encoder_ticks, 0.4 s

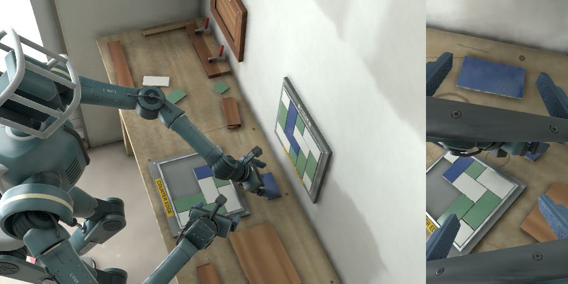R joints 54 53 -49 103 -88 60 -26, 525 -156 152, 34 67 -65, 89 -45 0, 104. L joints 81 -5 -106 43 -137 56 83, 712 11 45, 74 15 -66, 19 -98 0, 110. Torso joints 268. Base. Camera 381 -977 1562, 9 60 -79, 99 -12 2
2662,2654,1496,3222,1047,2728,1749,104,2966,1990,844,2533,494,2686,2989,110,268,0,0,2048

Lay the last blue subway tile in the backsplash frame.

2662,2654,1496,3222,1047,2728,1749,104,2945,1976,840,2490,489,2655,2977,110,268,0,0,2048
